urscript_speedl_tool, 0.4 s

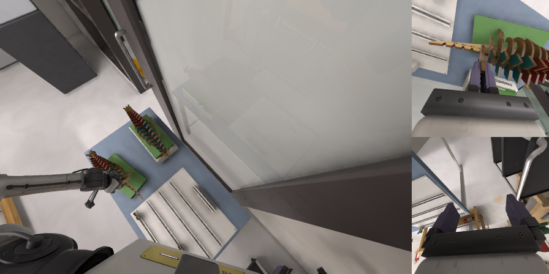R 317 736 -322, -14 95 -28, 60 -14 -79, 94. L -439 764 56, 0 100 0, -82 0 58, 6. Camera 980, 0 93 37, 100 0 0

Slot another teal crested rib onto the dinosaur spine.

speedl(in_tool([0.000, 0.000, 0.000, 0.00, 0.00, 0.00]), a=5) # right
rq_move(0) # right
speedl(in_tool([0.000, 0.000, 0.016, 0.00, 0.00, 0.00]), a=5) # left
rq_move(255) # left
